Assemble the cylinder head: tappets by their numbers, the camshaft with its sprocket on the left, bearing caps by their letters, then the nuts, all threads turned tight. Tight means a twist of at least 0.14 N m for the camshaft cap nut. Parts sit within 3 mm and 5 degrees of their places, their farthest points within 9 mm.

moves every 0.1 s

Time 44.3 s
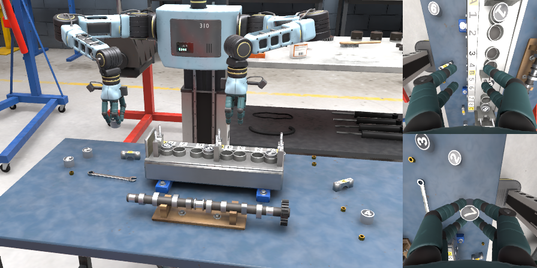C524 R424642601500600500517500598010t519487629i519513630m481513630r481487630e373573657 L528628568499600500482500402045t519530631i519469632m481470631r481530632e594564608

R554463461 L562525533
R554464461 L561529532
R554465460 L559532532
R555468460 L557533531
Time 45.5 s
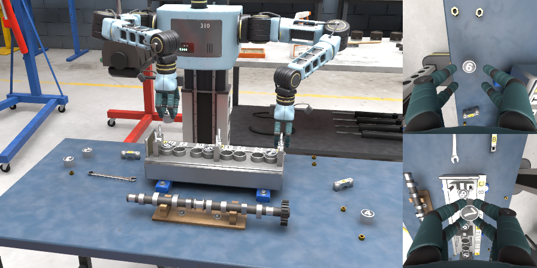C524 R474623563500600501517499598010t519487629i519513630m481513630r481487630e420565617 L568658588499600501482501402045t519530631i519469632m481470631r481530632e618579641

R522524482499501500500 L500508502
R515527488e526515495
R508528493e517513497
R503527497
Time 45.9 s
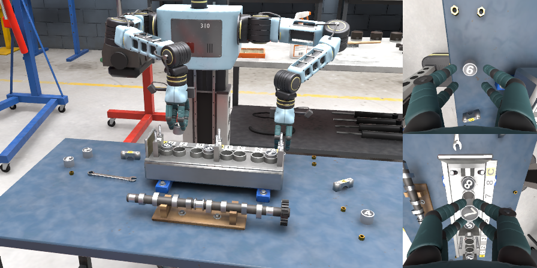C524 R480630558500600501518499598010t519487629i519513630m481513630r481487630e430570615 L568660589499600501482501402045t519530631i519469632m481470631r481530632e618579640

R501521499
R499515500
R499510501
R499507501
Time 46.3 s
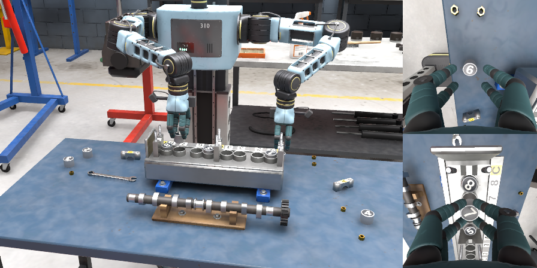C524 R481637557500600501518499598010t519487629i519513630m481513630r481487630e431573615 L568660589499600501482501402045t519530631i519469632m481470631r481530632e618579640

R499505501
R498504501
hold
R499502502
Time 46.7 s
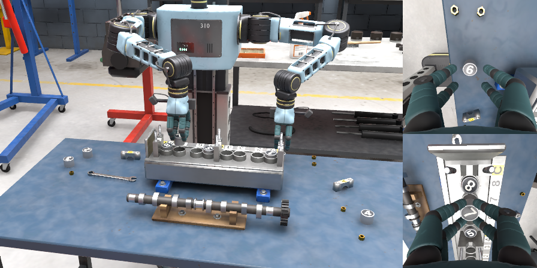C524 R481639557500600500518500598010t519487629i519513630m481513630r481487630e431574615 L568660589499600501482501402045t519530631i519469632m481470631r481530632e618579640

hold
hold
hold
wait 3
R497499502 L498499502
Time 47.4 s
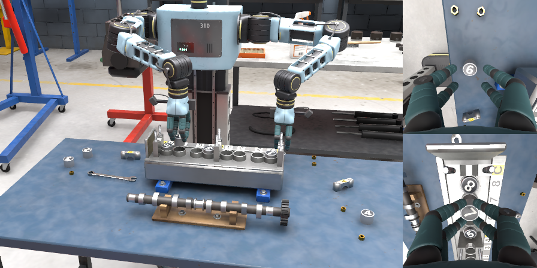C524 R481640557500600500518500598010t519487629i519513630m481513630r481487630e431574615 L568660589499600501482501402045t519530631i519469632m481470631r481530632e618579640

hold
hold
L498499501
hold
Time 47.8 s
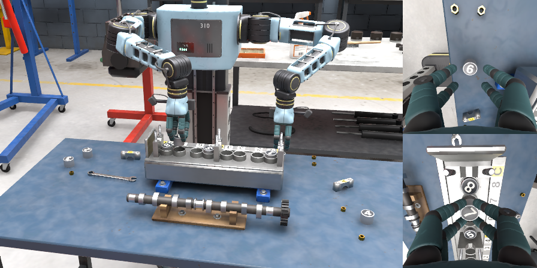C524 R480640557500600500518500598010t519487629i519513630m481513630r481487630e430574615 L568660589499600501482501402045t519530631i519469632m481470631r481530632e618579640

hold
hold
R499504502t499509497i501482492m501483492r501519491 L499506501
R499508502t499515493i501474486m501475486r501527484 L499512501
R499510501t499516493i501473485m501474485r501528483 L499518501
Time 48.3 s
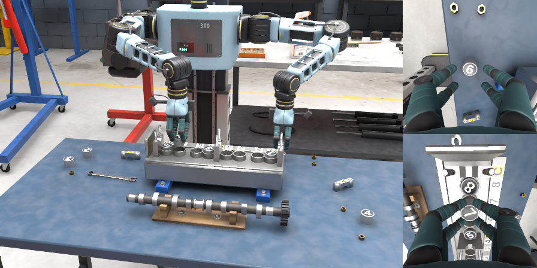C524 R480641557500600500518500598009t519487629i519512630m481512629r481487630e430575615 L567662589499600501482501402045t519530631i519469632m481470631r481530632e618579639

R499509501i501474485m501475486r501527484 L499519501
R499507501t499515493i501475486m501476487r501526485 L499519501
R499505502t499514494i501475487m501476488r501526486 L499517502
R499504502i501476487m501477488r501525486 L499513502
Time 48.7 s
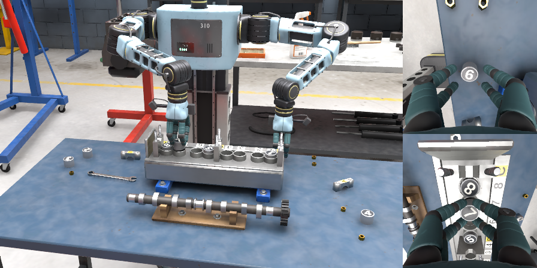C524 R481643557500600500518500598008t519488629i519512630m481512629r481488630e431576615 L567667588499600501482501402045t519530631i519469632m481470631r481530632e617580637

R499503502 L499509501
R499503501t499513494i501477487m501478488r501524486
R499503501i501477488m501478489r501524487
R499505501t499512495i501477488m501478489r501524487
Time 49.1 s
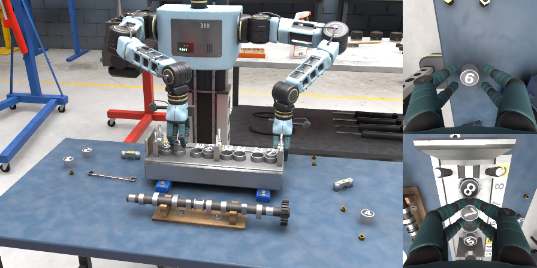C524 R481645557500600500518500598008t519488629i519512630m481512629r481488630e431577615 L567670589499600501482501402045t519530631i519469632m481470631r481530632e616580636

R499506502i501477488m501478489r501524487
R499506502i501477488m501478489r501524487
R499506502i501478488m501479489r501524487
Ri501478488m501479489r501523488
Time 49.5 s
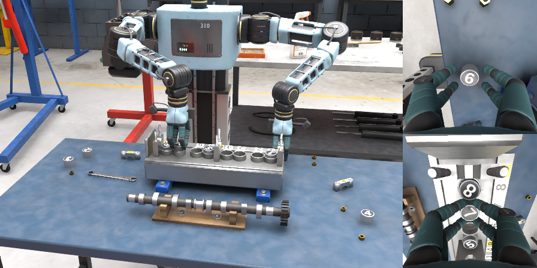C524 R481647557500600500518500598009t519488629i519512630m481512630r481488630e431578615 L567671589499600501482501402045t519530631i519469632m481470631r481530632e616580636

hold
hold
hold
R499500501t499509497i501483492m501484493r501518492 L499500501t500494500i500507500m500506500r500493500
Rt500503499i500494498m500494498r500506498 Lt500488500i500513500m500512500r500487500
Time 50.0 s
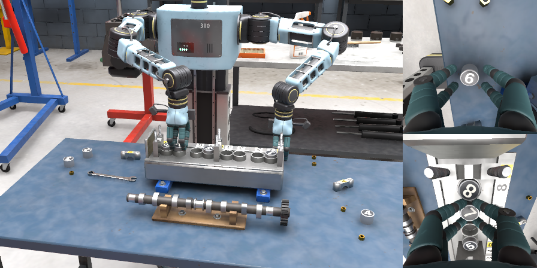C524 R481648557500600500518500598009t519487629i519512630m481512630r481487630e431578615 L567671589499600501482501402043t519530631i519470632m481471631r481530632e616580636

Rt500499500i500501500m500501500r500499500 Lt500488500i500513500m500512500r500487500
Rt500497500i500503500m500503500r500497500 L500500501t500491500m500509500
Rt500495500i500505500m500505500r500495500 Lt500496499i500507498m500507498r500493498
Rt499491500i500509500m500510500r500490500 Lt500492497i500513495m500513495r500487495
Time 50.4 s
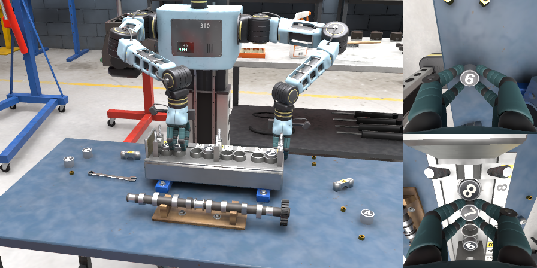C524 R481648557500600500518500598014t519485630i519515630m481514630r481486630e431578615 L567671589499600501482501402020t519518631i519482632m481482631r481518632e616580636

R499500502t499490501i500510501m500511501r500489501 Lt500491497i500514495m500514495r500486495
Rt499493501i500507501m500508501r500493501 Lt500493498i500510497m500509497r500490497
Rt500498501i500503501m500503501r500497501 Lt500494498i500511496m500509497r500490496
Lt500494498r500489496
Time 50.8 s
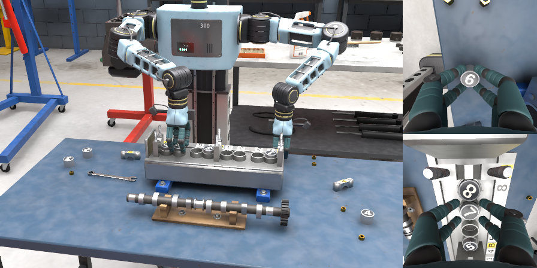C524 R480648557500600500518500598033t518475631i519524631m481525631r481476631e431578615 L567671589499600501482501402012t519514630i519486630m481487630r481513630e616580636

R499494501 L499496501i500511496m500510497
R499488501 L499493501
R499477501 L498488502t499494498i500512495m500510496r500488495
R499467502e498483501 L496484502
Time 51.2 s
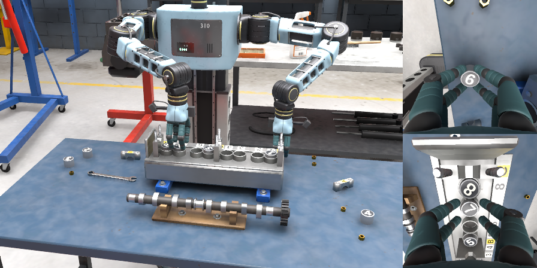C524 R480644557500600500518500598032t519476631i519524631m481525631r481475631e431577615 L567669589499600501482501402011t519514630i519487630m481487630r481513630e617580636

R496458504e494476502 L492480503t499493498i500512495m500510496r500487495
R493454507500501500500 L487478504t499493497i500513494m500511495r500486494
R487458512500502500500 L479476506t500491496i500515493m500513494r500484493
R480466517500503500500 L470476507
